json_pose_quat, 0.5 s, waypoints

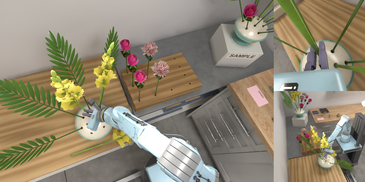R 541 415 1002, 53 74 -42, 80 -60 -3, 7. Base. Camera 269 315 1793, 34 -20 -92, -36 -93 7
{"arm": {"position": [0.541, 0.415, 1.002], "rotation": [0.255, -0.757, -0.369, -0.476], "gripper": 0.007}, "base": [0.000, 0.000, 0.000]}

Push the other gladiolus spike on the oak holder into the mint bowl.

{"arm": {"position": [0.543, 0.415, 1.000], "rotation": [0.255, -0.760, -0.370, -0.470], "gripper": 0.022}}
